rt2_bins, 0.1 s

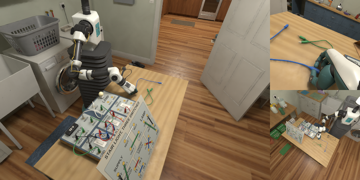R 464 -404 8, 10 30 -95, 96 -29 1, 2, tips 20 35 107, 19 57 109, 7 45 63, -11 43 55, -22 42 50. Base. Camera 610 -1263 830, -11 73 -67, 99 17 3

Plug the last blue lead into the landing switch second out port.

0 128 126 127 128 128 128 255 128 128 128 128 128 128 128 128 128 128 128 128 128 128 128 128 128 128
